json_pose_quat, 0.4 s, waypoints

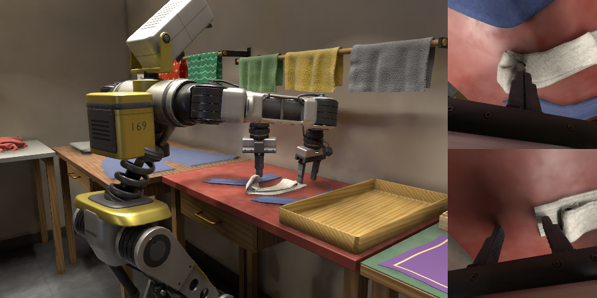R 545 -212 785, 3 17 -98, -98 20 0, 60. L 368 -131 826, 0 0 -100, 58 -81 0, 1. Base. Camera -580 -852 1130, 72 67 -18, 68 -73 -2
{"right": {"position": [0.545, -0.212, 0.785], "rotation": [0.067, -0.629, 0.773, 0.056], "gripper": 0.060}, "left": {"position": [0.368, -0.131, 0.826], "rotation": [0.001, -0.953, -0.304, -0.001], "gripper": 0.001}, "base": [0.000, 0.000, 0.000]}

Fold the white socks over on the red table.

{"right": {"rotation": [0.068, -0.629, 0.773, 0.056]}, "left": {"position": [0.382, -0.148, 0.806], "rotation": [-0.002, -0.947, -0.321, 0.002], "gripper": 0.000}}
